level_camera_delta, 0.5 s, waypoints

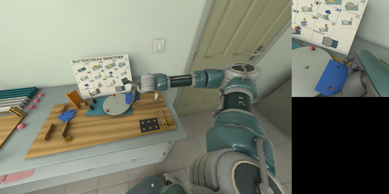R -88 440 426, -37 93 -5, -16 -1 99, 53, tips 15 0 125, 15 93 126, 6 44 64, -10 41 57, -22 41 52. Base. Head -29 46. Camera 549, 0 72 69, 100 0 0

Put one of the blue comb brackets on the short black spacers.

R371461501500507500485t501523500i501477500m500501498r500502499l500501499 B500500500 E501500
